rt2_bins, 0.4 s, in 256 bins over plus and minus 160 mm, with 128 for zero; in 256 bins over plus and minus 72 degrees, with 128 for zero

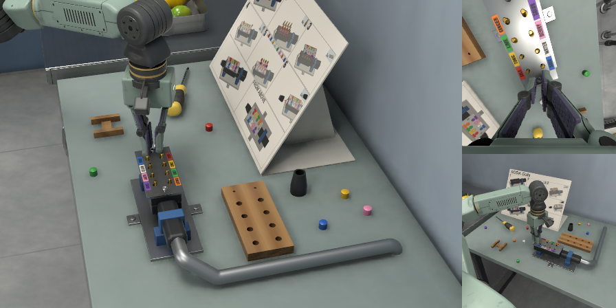R 656 33 88, 0 0 -100, -95 32 0, 8. Camera 521 -1103 905, 19 78 -60, 97 -24 0

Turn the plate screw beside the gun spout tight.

0 131 125 128 128 128 44 217
